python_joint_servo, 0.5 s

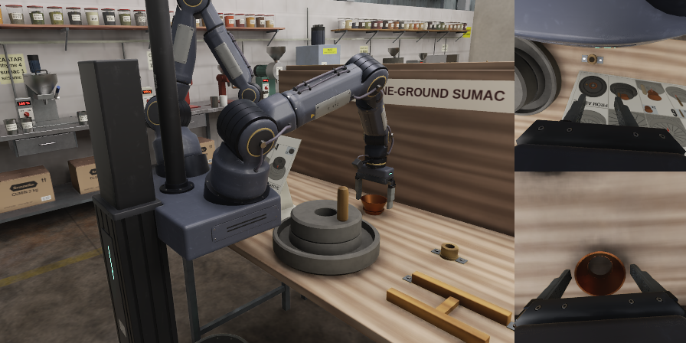R joints 6 70 11 66 -40 51 25, 598 -169 44, 0 0 -100, -1 100 0, 110. L joints -55 32 -22 134 -11 29 45, 271 59 191, 0 0 -100, 0 100 0, 52. Torso joints 577. Base. Camera -425 -869 521, 58 76 -29, 79 -62 -4
right.servo_j([0.106, 1.224, 0.188, 1.151, -0.705, 0.889, 0.436])
right.gripper.move(0.110)
left.servo_j([-0.963, 0.552, -0.389, 2.333, -0.186, 0.498, 0.778])
left.gripper.move(0.052)
torso.move(0.577)
base.move(0.000, 0.000, 0.000)

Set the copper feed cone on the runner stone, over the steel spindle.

right.servo_j([0.106, 1.225, 0.188, 1.149, -0.705, 0.888, 0.436])
right.gripper.move(0.082)
